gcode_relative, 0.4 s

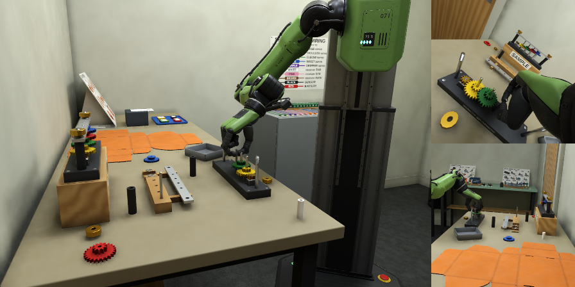R 376 -364 60, 6 -6 -100, 69 -72 9, 0, tips 17 37 106, 19 53 108, 6 45 63, -10 43 56. Base. Camera 1201 -190 312, -93 -26 -24, -27 96 0

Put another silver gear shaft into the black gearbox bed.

G91 G1 X0.0 Y0.0 Z0.0 A0.0 B0.0 C0.0 S5.0
M100 (thumb) -0.1 -6.2 1.1
M100 (index) -0.7 7.4 0.6
M100 (middle) 0.0 -0.1 2.8
M100 (ring) 0.0 -1.7 2.0
